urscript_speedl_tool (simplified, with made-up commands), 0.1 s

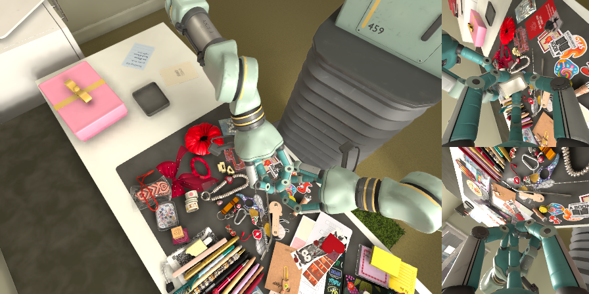R 128 509 164, 39 73 -56, 64 22 74, 7, tips 0 -10 144, 12 3 145, -12 3 145. L 166 534 179, -70 63 34, 70 53 48, 30, tips 0 25 145, 21 -7 145, -21 -9 145. Camera 664, 3 90 44, 100 -4 0

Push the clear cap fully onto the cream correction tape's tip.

right: speedl(in_tool([0.000, 0.000, 0.000, 0.00, 0.00, 0.00]), a=5)
right: rq_move(211)
right: set_thumb([0.000, 0.000, 0.000])
right: set_index([0.000, 0.000, 0.000])
right: set_middle([0.000, 0.000, 0.000])
left: speedl(in_tool([-0.004, -0.001, 0.003, 0.00, 0.00, 0.00]), a=5)
left: rq_move(226)
left: set_thumb([0.000, 0.140, 0.065])
left: set_index([0.170, -0.088, 0.130])
left: set_middle([-0.174, -0.094, 0.135])
